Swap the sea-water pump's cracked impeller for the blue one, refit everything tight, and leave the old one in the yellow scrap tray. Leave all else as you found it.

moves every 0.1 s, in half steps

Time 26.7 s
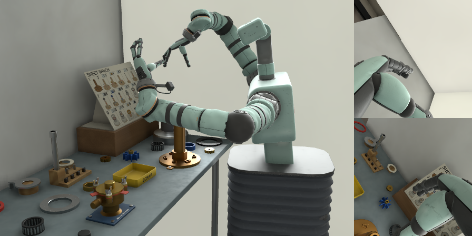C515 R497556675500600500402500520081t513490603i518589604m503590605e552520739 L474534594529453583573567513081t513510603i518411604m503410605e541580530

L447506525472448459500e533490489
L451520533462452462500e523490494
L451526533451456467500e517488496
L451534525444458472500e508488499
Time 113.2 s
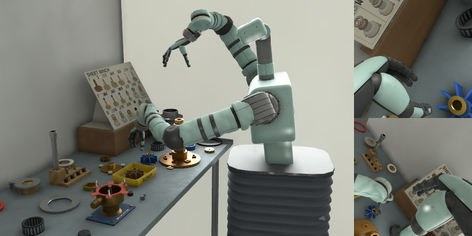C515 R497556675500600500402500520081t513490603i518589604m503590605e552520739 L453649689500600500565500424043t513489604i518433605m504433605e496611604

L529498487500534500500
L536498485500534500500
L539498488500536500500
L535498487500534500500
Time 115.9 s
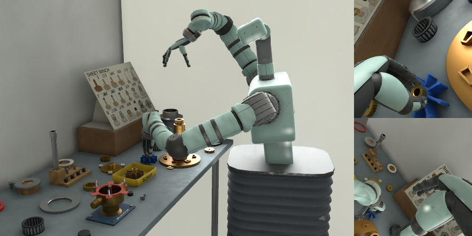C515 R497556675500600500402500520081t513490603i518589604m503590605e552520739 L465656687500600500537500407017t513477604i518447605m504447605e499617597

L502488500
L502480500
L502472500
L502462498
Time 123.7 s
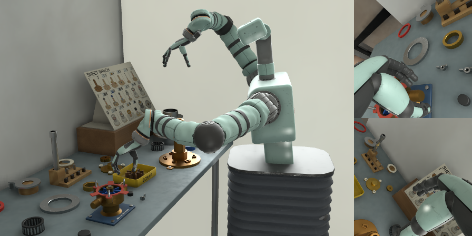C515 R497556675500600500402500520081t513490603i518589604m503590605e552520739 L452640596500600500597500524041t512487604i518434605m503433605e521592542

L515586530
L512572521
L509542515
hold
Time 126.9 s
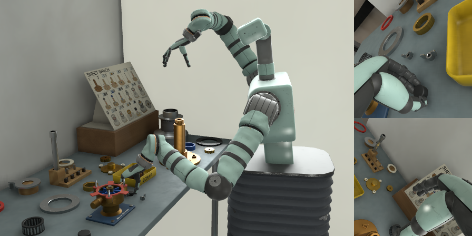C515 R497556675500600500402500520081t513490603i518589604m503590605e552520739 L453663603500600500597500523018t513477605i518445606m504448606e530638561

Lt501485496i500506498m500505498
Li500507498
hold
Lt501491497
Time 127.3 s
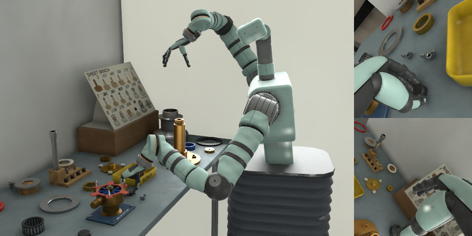C515 R497556675500600500402500520081t513490603i518589604m503590605e552520739 L453663603500600500597500523014t513473604i518444605m503449605e530638561

L504490502t501493498i499506499
L504480502m500504499
L502472500
L500464498t500492498
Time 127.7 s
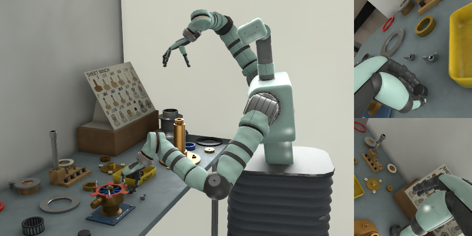C515 R497556675500600500402500520081t513490603i518589604m503590605e552520739 L453660603500600500597500523015t513474604i517445605m503449605e529638561

L499450490
L494436479
L491424471
L491416467
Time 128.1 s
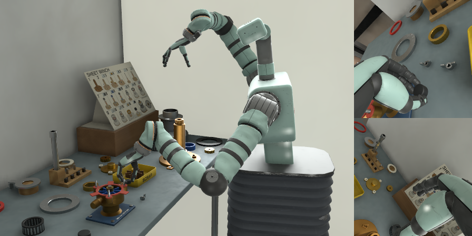C515 R497556675500600500402500520081t513490603i518589604m503590605e552520739 L452647599500600500597500523015t513475604i517445605m503449605e526633559

L489412465
L488418459
L482446442
L475474425e504484480
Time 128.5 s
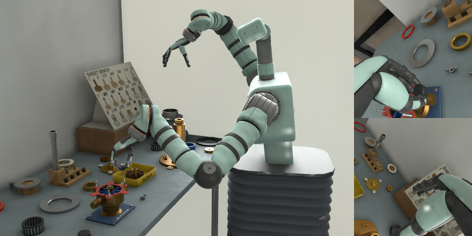C515 R497556675500600500402500520081t513490603i518589604m503590605e552520739 L448632589500600500597500523015t513475604i517445605m503449605e522625555

L474488415e510492483
L474498415t500490497i500507498
L479510432t500488496i500508497
L486520454m501504498
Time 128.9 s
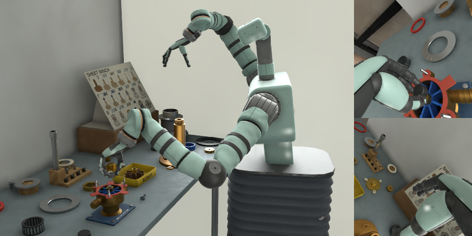C515 R497556675500600500402500520081t513490603i518589604m503590605e552520739 L442632571500600501597500523015t513474604i518445605m503449605e524623551

L494514477
Lt501490497i500506498
Lt500492498i500505499m500503499
hold
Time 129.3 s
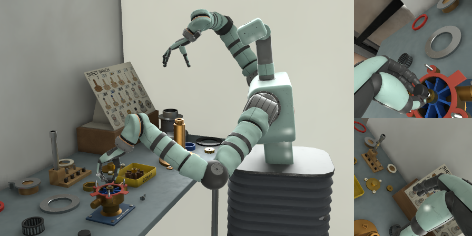C515 R497556675500600500402500520081t513490603i518589604m503590605e552520739 L441634568500600500597500523015t512474604i518445605m504449605e526624550

Lt501492498
hold
L502498500
hold
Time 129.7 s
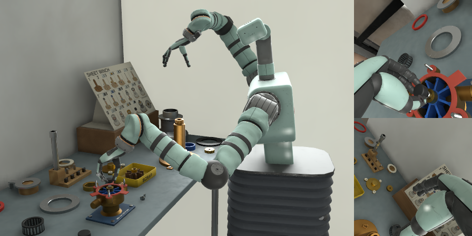C515 R497556675500600500402500520081t513490603i518589604m503590605e552520739 L441634568500600500597500523015t513475604i518445605m504449605e526624550

L502498502
hold
hold
hold
L502504500
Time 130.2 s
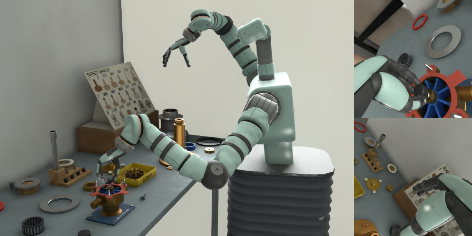C515 R497556675500600500402500520081t513490603i518589604m503590605e552520739 L441635568500600500597500523015t513475604i518445605m504449605e526624550

L502512500
L504516500
L504514500
L502506502
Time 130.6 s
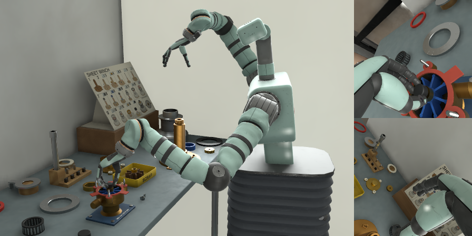C515 R497556675500600500402500520081t513490603i518589604m503590605e552520739 L441639568500600500597500523015t513475604i518445605m504449605e527626550

hold
hold
L502498502t501494499i499504499m500502499
Lt500498500i500501500m500501500
Lt500501500i500499500m500499500
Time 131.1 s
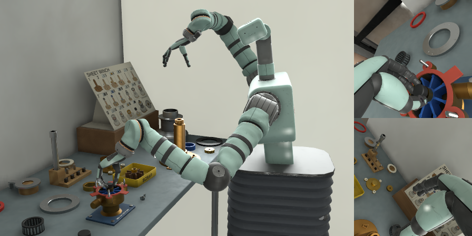C515 R497556675500600500402500520081t513490603i518589604m503590605e552520739 L441639568500600500597500523016t513475605i518445605m503449605e527626550

Li500499500m500498500
L502492502t500502500i500498500m500498500
L504484502t500502500i500497500m500497500
L508478503t500505500i500495500m500493500
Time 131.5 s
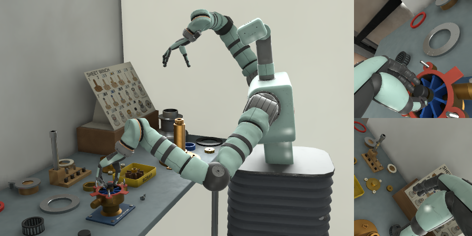C515 R497556675500600500402500520081t513490603i518589604m503590605e552520739 L441638568500600500597500524020t512477605i518443605m503447605e527625550

L514478505m500493500
L523486510i500499500
L529496513
L521508508
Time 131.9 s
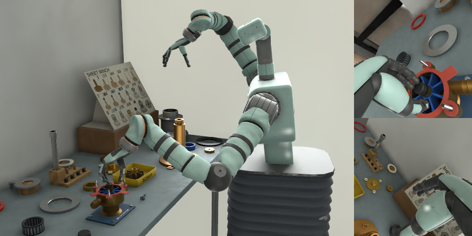C515 R497556675500600500402500520081t513490603i518589604m503590605e552520739 L445636570500600500597500523029t512481604i518440605m503440605e528625549

L510516503
L504524502i500499500
L502532502
hold
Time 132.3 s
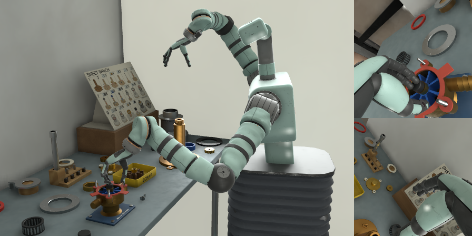C515 R498556675500600500402500520081t513490603i518589604m503590605e552520738 L446637570497600499597503524030t512482604i518439605m503439604e530627549

hold
L500514500i500501501
L500500500
L496494500
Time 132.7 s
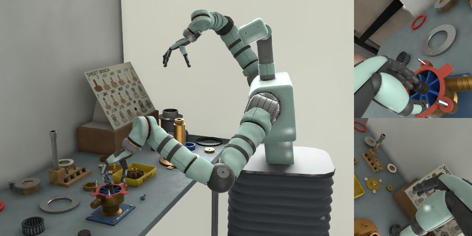C515 R497556675500600500402500520081t513490603i518589604m503590605e551520738 L445636570498600499597502524030t512482604i518440605m503439605e529626549

L492488497i500500501m501501501
L488488495
L486492495m500499500
L488506497
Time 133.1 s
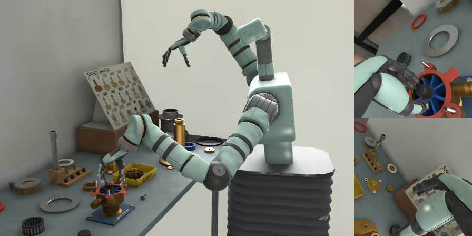C515 R497556675500600500402500520081t513490603i518589604m503590605e552520739 L442635569500600500597500524030t512482604i518440606m504440606e527625549

L490516497i500500499
L494516499
L500512500
hold
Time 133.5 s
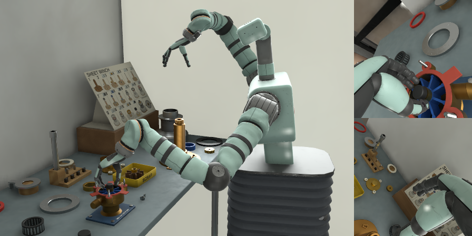C515 R497556675500600500402500520081t513490603i518589604m503590605e552520739 L441639568500600500597500523030t512482604i518440605m504439606e527626550

hold
hold
hold
Lt500495500i500504500m500506500
hold
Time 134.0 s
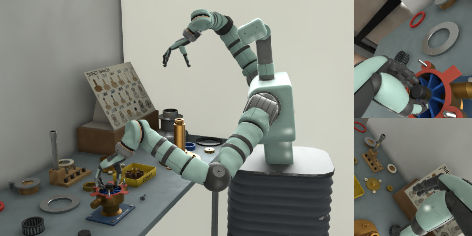C515 R497556675500600500402500520081t513490603i518589604m503590605e552520739 L441639568500600500597500523028t512481605i518440605m504440606e527626550

Lt500495500i500504500m500506500
Lt500495500i500504500m500506500
Li500504500m500506500
Lt500501500i500500501m500506500
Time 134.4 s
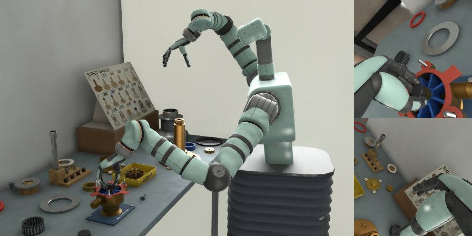C515 R497556675500600500402500520081t513490603i518589604m503590605e552520739 L441639568500600500597500523017t512476605i518445605m504448606e527626550

Lt501497499i500502499m500501499
Lt501491497i500505498m500502498
Lt501489497i500506498
Lm500503499
L502494502m500503499
L502490502i499506499
L502488502
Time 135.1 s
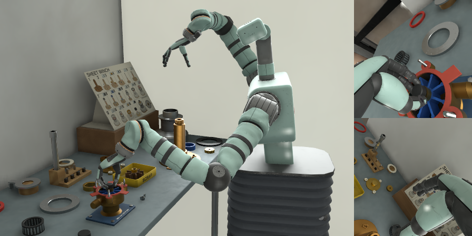C515 R497556675500600500402500520081t513490603i518589604m503590605e552520739 L441639568500600500597500523016t512475604i518446605m503448605e527626550

Lt501490497i499506498m500504498
Lt501488497i499507498
Lt502487496i500508497
Lt502486496
Lt501493498i500504499m500502499
L504496502t500501500i499500500m501500500
L504498502i499499500m500499500
